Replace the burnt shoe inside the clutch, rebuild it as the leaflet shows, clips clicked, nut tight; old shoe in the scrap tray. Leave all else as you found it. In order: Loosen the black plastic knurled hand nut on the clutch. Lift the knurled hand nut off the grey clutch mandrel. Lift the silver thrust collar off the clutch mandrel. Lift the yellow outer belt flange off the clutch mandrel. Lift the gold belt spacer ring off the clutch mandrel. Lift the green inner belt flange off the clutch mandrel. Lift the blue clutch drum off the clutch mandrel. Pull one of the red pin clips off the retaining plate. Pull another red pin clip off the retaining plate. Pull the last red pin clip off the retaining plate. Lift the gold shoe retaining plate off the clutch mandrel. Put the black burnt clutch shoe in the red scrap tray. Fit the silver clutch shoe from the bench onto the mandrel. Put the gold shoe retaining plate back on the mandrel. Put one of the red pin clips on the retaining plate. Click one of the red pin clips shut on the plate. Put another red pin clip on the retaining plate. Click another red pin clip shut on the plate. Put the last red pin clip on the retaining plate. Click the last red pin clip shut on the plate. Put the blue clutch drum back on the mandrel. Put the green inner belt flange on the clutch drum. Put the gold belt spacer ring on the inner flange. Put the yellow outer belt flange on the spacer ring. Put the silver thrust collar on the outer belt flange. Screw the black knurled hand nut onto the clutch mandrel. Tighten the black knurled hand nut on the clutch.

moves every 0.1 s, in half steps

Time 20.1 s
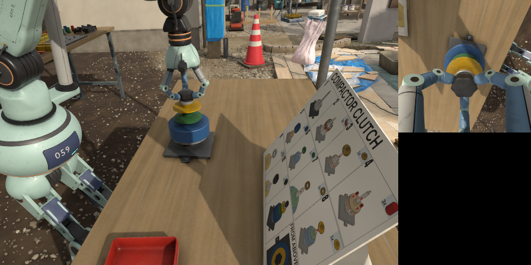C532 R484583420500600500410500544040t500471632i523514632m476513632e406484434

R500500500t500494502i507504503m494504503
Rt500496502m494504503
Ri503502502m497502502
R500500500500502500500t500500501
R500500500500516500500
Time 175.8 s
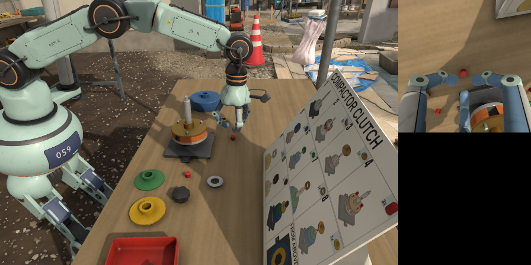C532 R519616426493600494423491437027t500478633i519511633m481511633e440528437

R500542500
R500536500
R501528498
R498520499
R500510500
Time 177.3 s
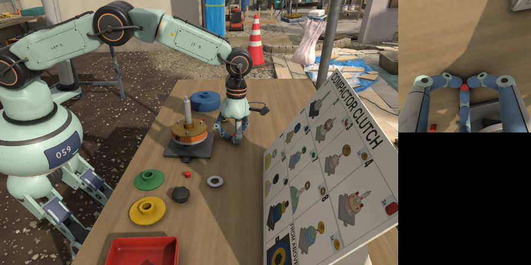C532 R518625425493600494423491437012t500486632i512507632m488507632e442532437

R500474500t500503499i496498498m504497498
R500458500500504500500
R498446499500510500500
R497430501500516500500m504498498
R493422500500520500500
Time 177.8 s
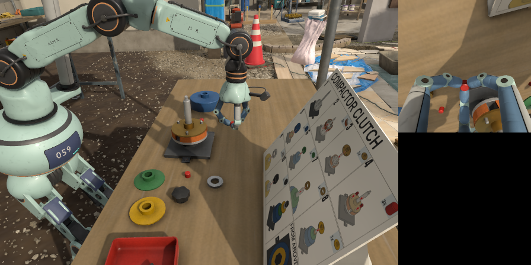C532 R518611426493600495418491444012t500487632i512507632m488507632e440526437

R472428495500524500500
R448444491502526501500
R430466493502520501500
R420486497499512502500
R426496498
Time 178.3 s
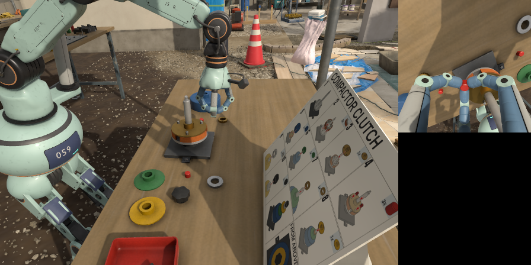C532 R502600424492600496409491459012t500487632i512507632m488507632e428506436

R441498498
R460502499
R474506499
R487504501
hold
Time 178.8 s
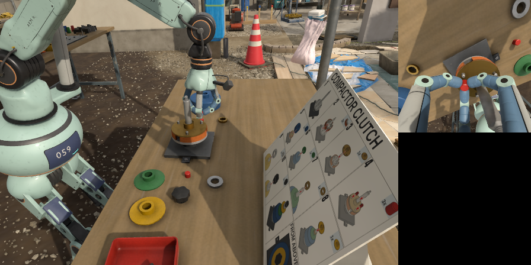C532 R493601424492600496409491459012t500487632i512507632m488507632e422498436

hold
hold
hold
R501512498
R501522498
R501524498t500503498i497497499
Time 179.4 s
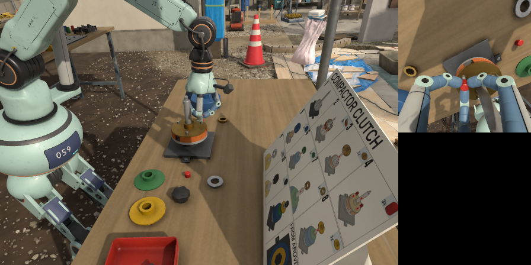C532 R494604424491600496409490459012t500487632i512507632m488507632e423499436

R501520498
R500518500
R500516500
R500510500
R500504500
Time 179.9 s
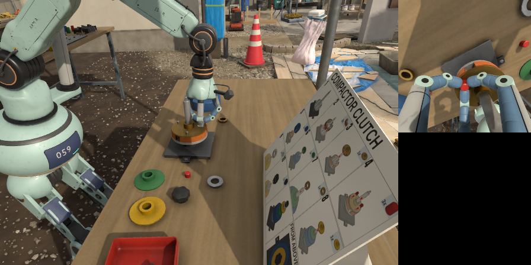C532 R494608424491600496409490459012t500487632i512506633m488507632e425501435

R500502500501500498500
hold
hold
Ri497498498m503498499
Rt500501499i499499499m501499499
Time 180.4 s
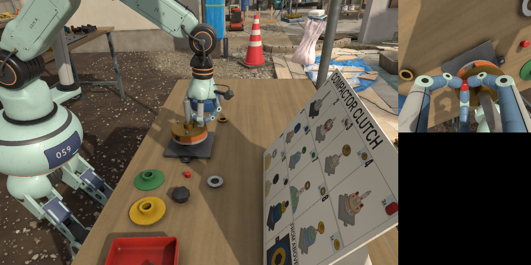C532 R494608424491600496409490459012t500487632i512506633m488507632e425501435

Rt500499500i501501500m499500500
Rt500497500i503502500m497502500
Rt500495500i504502500m496502500
hold
Ri503502500
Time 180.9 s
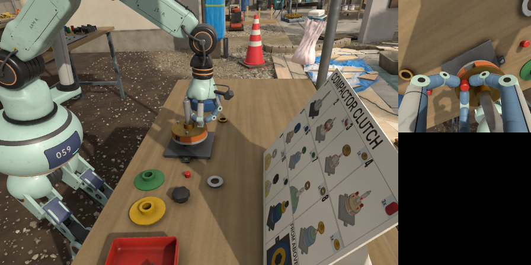C532 R494608424491600496409490459020t500482632i516508633m484509633e425501435

Ri501501500
R500500500t500499501
R500492500
R497486501
R497484501
R499486502
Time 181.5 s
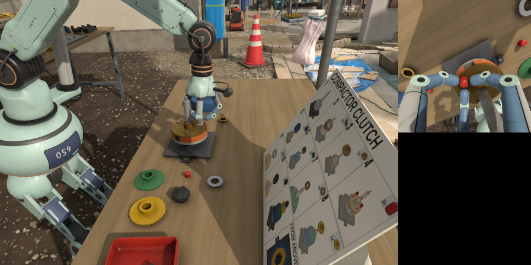C532 R493605424492600496409491459023t500480633i517509633m483509633e423500435

R500490500
R500496500
hold
hold
Rt500505500i495498500m505498500
hold
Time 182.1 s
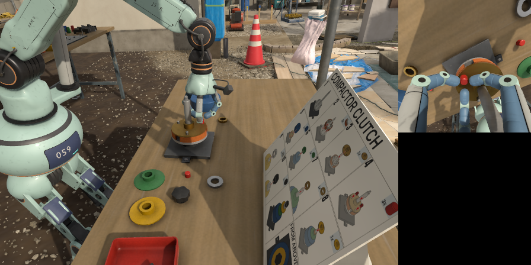C532 R493604424492600496409491459021t500482633i516509633m484509633e423499436

Rt500505500i495497500m505498500
Rt500500499i499499499m501499499
Rt500502498i496497497m504497497
Rt500502500i498499500m502499500
Rt500503499i496498498m504498498
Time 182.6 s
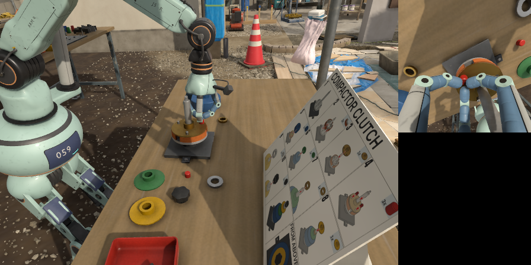C532 R493604424492600496409491459008t500487632i510506632m490506632e423499436

Rt500505497i493496495m507496495
R500504500t500501499i498499499m501499499
R500510500t500499502i503502503m497501503
R500514500i503503503m497502503
R500516500
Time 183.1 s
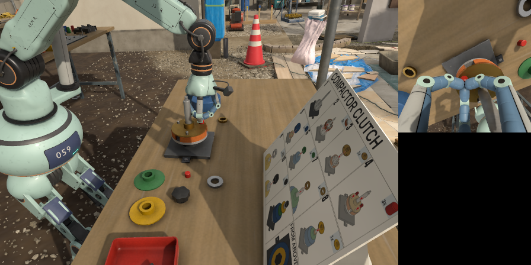C532 R494605424492600496409491459003t500490630i508505630m492505631e423499436

R500524500t500498503m497502502
R498528499t500497504i504502503m497502503
R498530499i504502504
Rt500498503i501500502m499500502
R498526499t500501501i497497499m503497499
R497520498t500504499i493495496m507495496
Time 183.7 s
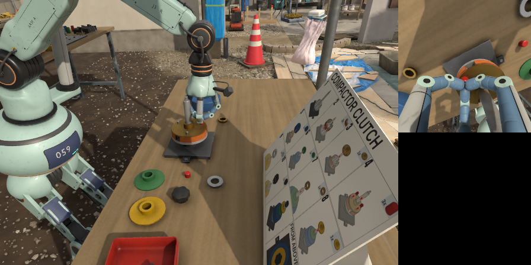C532 R494606424493600496409492459003t500491629i508506629m492505629e424500436

R497514498t500505498i492494495m508495495
R497510498t500504499
R498508499i493496497m507497497
Rt500502501i495497498m506498498
R498508499t500501501i496498498m505499498
Rt500500501i497499499m503500499
Rt500499502i499500500m502501500
Rt500498502i500500501m501501500
Rt500494503i504503502m497504502
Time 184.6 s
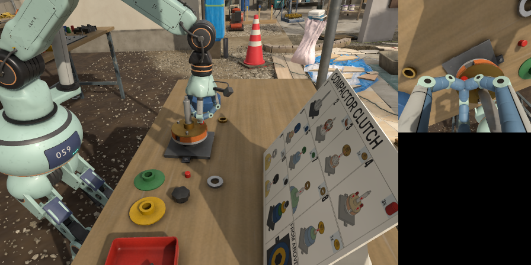C532 R494606424492600496409491459000t500492629i507504630m493503629e424500435

Rt500490504i509505503m492506503
Rt500489504i510506503m490507503
Rt500489504i510506503m490506503
Rt500489505i509506504m492505503
Rt500489506i503502501m498502501
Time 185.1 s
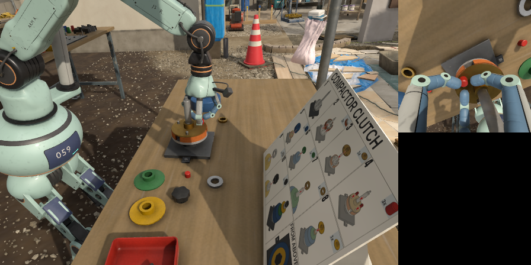C532 R493606424492600496409491459025t500482631i518511633m481511633e423500435

Rt500489507m501500500
R502506501t500499501m501499500
R500508500t500504499i499499500
R500510500t500505498
hold
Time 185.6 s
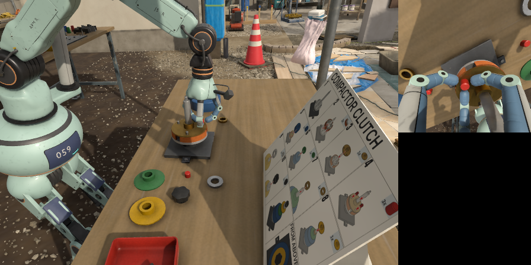C532 R494608424491600496409490459025t500479633i518510633m482510633e424501435

hold
hold
Rt500504500i495497500m505498500
hold
Rt500504500i495497500m505497500
Rt500501500i496498500m504497500
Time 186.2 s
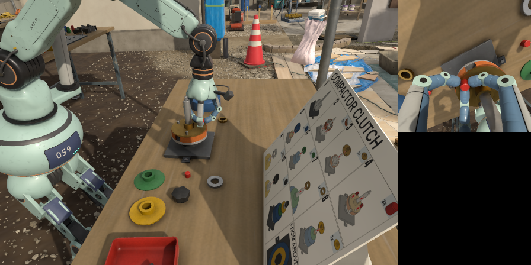C532 R494608424491600496409490459016t500483633i513508633m487508633e425501436

Rt500502498i496498497m503498497
Rt500506496i492495494m507496494
Rt500508494i489493491m510494492
R498496499i490494492m509495493
R498494499m508495494
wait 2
Rt500506496i492495494m506496495
Rt500502498i497498498m502498498
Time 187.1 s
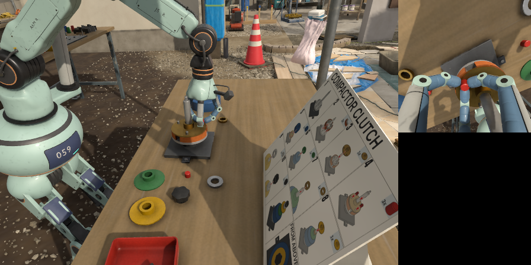C532 R494608424491600496409490459013t500484632i512507632m489507631e425501435

Rt500499500i501500500m499500500
Rt500497500i503502500m498502500
R500494500t500495500i504503500m496503500
Ri505503499m494504500
Ri504502500m495502501
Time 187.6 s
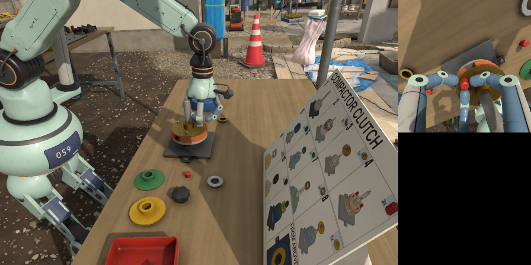C532 R494607424491600496409490459024t500479632i517510632m484510632e424501436

hold
hold
R498488499
R498472499
R500450500
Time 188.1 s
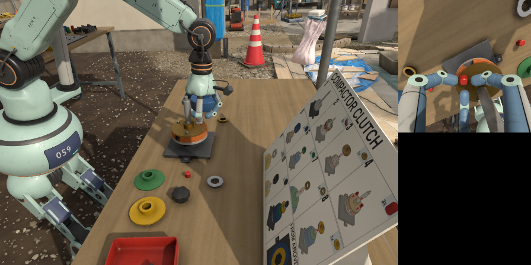C532 R493603424492600496409491459027t500478632i518511632m482510632e423499435

R500432500
R500418500
R498414499
R497414491500502500500
R494420477502506501500
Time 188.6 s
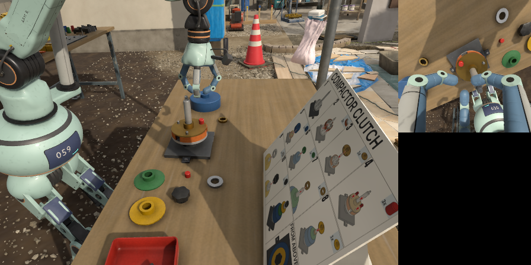C532 R493583423492600496409492459027t500478632i518511632m482510632e416492436

R485446444504516498500
R477478412505524496500
R474494395506526495500
R474500393506528495500
R475510394506528495500
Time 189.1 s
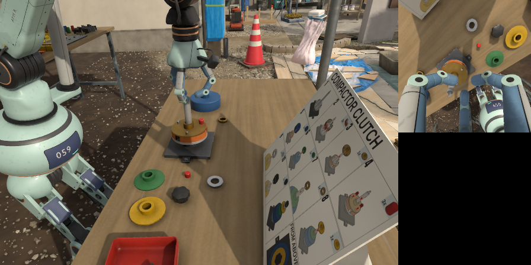C532 R487576398497600503402497482027t500478632i518511632m482510632e411489427

R477526402504528493500
R483558426504526493500
R488586451503522495500
R494602474502520494500
R497602486501516496500
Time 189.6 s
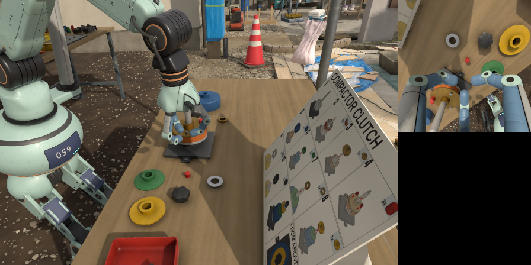C532 R484596383503600507400503503027t500478632i518511632m482510632e412495417

R499590494501512496500
R498576499499510497500
R500554500501506498500
R502536501501504498500
R500518500
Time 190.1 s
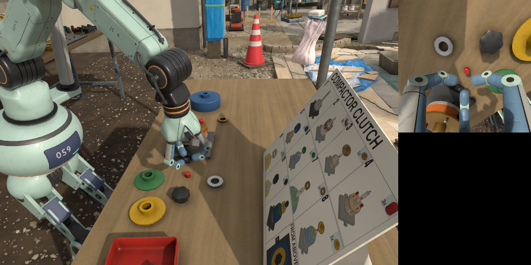C532 R484612383505600508401505510027t500478632i518511632m482510632e417501414

hold
hold
hold
hold
R500510500
R499522502
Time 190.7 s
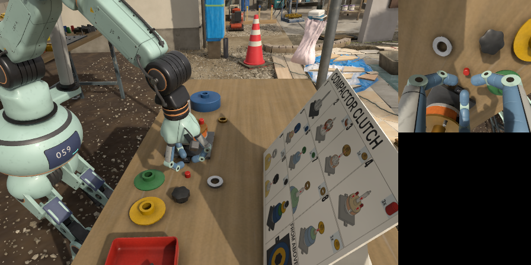C532 R483614383505600508401505510027t500478632i518511632m482510632e417501414

R499534502
R499542502
R499544502
R500536500
R500526500
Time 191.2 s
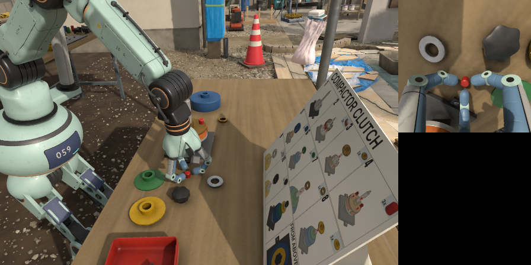C532 R483624383505600508401505510027t500478632i518511632m482510632e421506412

R500520500
hold
R499504502
hold
R500502500
Rt500506500i496498501m504498500
Ri492496501
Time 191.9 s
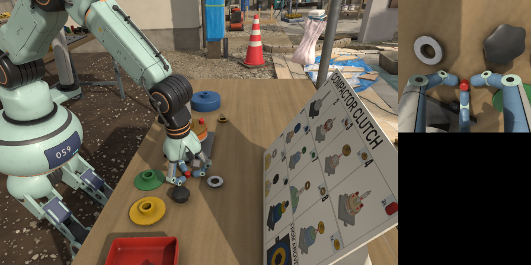C532 R483625383505600507401505510025t500479632i518510632m482510633e421507412

Rt500505500i497498501m504498500
Rt500504500i496498501m504498500
Rt500504500i497499501m504498500
Rt500499500i500500501m501500500
Rt500500498i498499498m503498497
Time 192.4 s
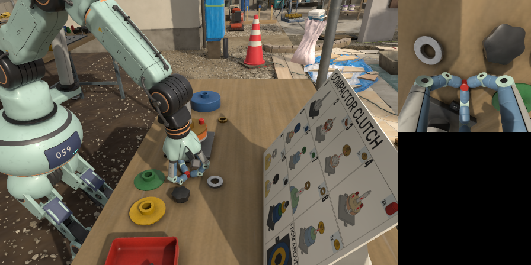C532 R483625383505600508401505510013t500485633i512507633m487508633e421507412

Rt500501497i497498497m504497496
R500500500t500502498
R500488500t500503499i496498498m504498498
R500474500500498500500
R500458500500492500500m503499499
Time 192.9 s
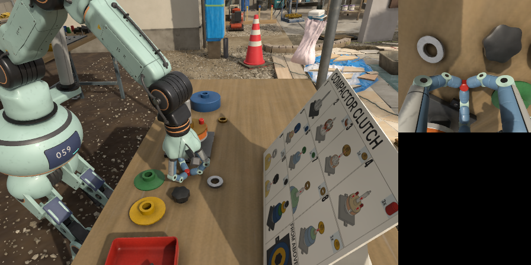C532 R483623383505600508401505510012t500486631i512506631m488507632e420506412

R500446500500484500500
R500438500500474500500
R500436500500468500500m504498498
R500440507500466500500
R500450517500466500500
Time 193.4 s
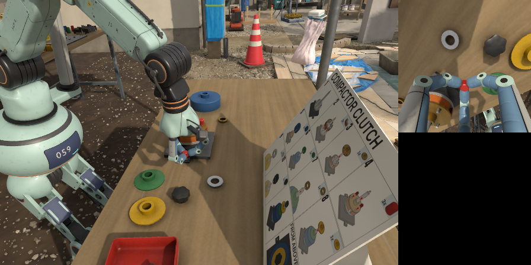C532 R483607384504600509401505486012t500486632i512506631m488507632e416499415

R501462534500466500500
R501474552499468502500
R502484569499474502500
R501492580502482501500
R500496575502490501500
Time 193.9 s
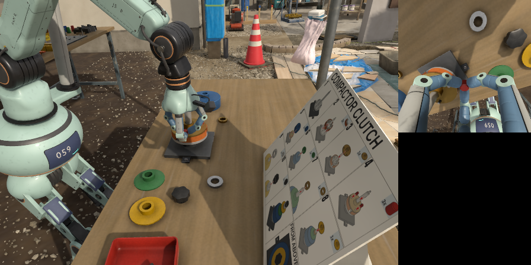C532 R483600399501600509408505461012t500486632i512506631m488507632e413493423

R500500560
R500504543
R500506529
R500504514
R501500503501500498500
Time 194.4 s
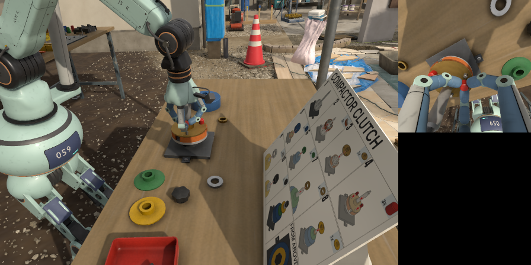C532 R483601410500600509409504459012t500486632i512506631m488507632e413491427

hold
hold
R500500500
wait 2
R500510500
R502520501
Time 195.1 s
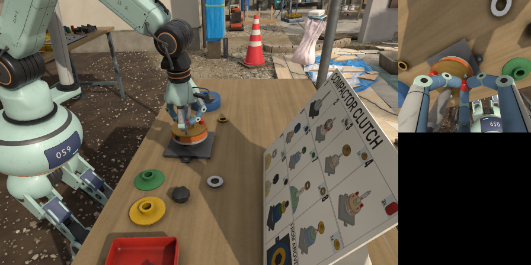C532 R483601410501600510409505459012t500486632i512506631m488507632e413491427

R502524501
R502522501
R500520500
R500516500
R500510500
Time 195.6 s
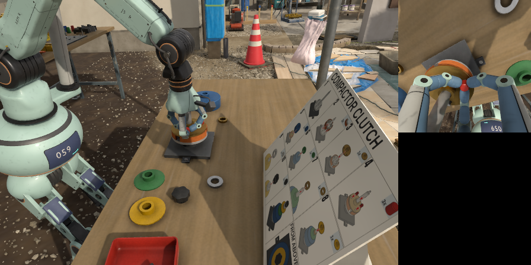C532 R483607410501600510409505459012t500486632i512506632m488507632e415494426

hold
R500502500
hold
Rt500501500i497498498m502498499
Ri499499499m501499499
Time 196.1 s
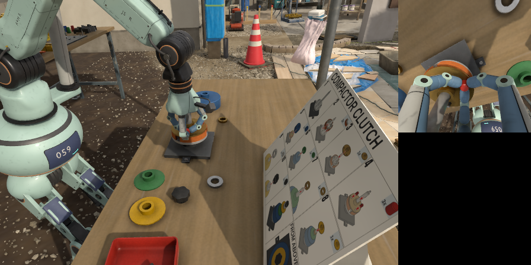C532 R483608410501600510409505459012t500486632i512506632m488507632e416494426

Rt500499500i501501500m499501500
Rt500497500i503502500m497502500
Rt500496500i503502500
hold
Ri502501500m498501500
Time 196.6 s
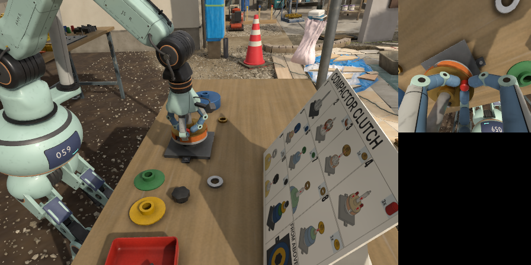C532 R483608410501600510409505459020t500481632i515508632m485509632e416494426

Ri502501501
hold
R500492500
R500486500i501501500
R499484502
R499484502t500499500
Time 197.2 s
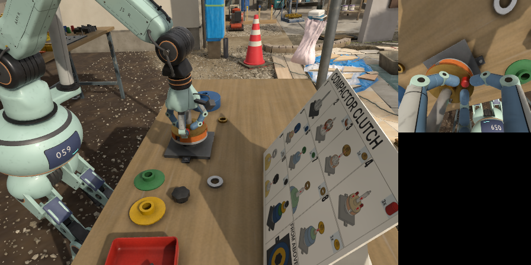C532 R483605410501600510409505459022t500481632i517510632m484509632e415493426

hold
hold
hold
Rt500505500i496498500m504498500
hold
Ri496498500m504498500
